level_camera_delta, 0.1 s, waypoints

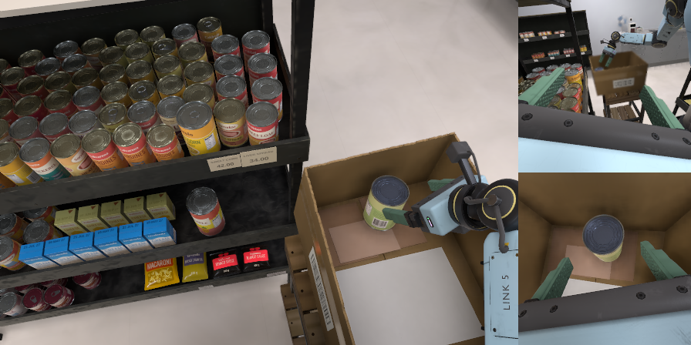R 247 606 302, -29 81 51, 86 -1 50, 100. L -441 357 255, 100 7 3, 1 31 -95, 110. Camera 1675, -5 85 52, 100 6 0

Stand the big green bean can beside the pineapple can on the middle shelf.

R481553533500513500500 L500500500
